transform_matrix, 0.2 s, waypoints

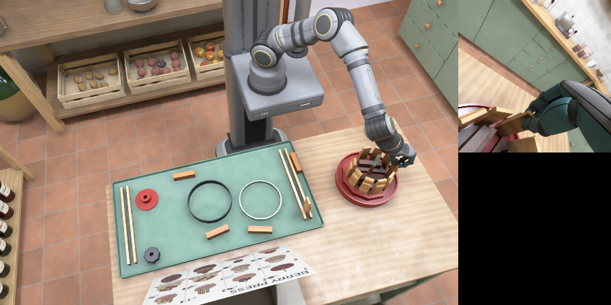R 519 275 137, 4 0 -100, 33 94 1, 3, tips 13 33 105, 18 49 105, 4 49 105. Base. Camera 942 -305 1128, -51 8 -85, 24 97 -5
matrix: -0.943 0.332 0.035 0.519 0.332 0.943 -0.005 0.275 -0.035 0.007 -0.999 0.137; gripper: 0.003; thumb: 0.013 0.033 0.105; index: 0.018 0.049 0.105; middle: 0.004 0.049 0.105
base: 0.000 0.000 0.000

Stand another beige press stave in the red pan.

matrix: -0.940 0.338 0.035 0.519 0.338 0.941 -0.006 0.274 -0.035 0.006 -0.999 0.126; gripper: 0.000; thumb: 0.013 0.044 0.101; index: 0.018 0.044 0.103; middle: 0.004 0.045 0.103
